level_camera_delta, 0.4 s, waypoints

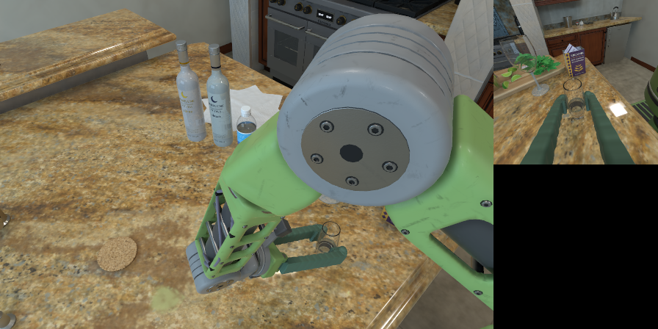R 165 652 407, 73 52 43, 50 1 -86, 45. Camera 738, -2 70 72, 100 3 0

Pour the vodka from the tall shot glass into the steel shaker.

R476474586500494515492
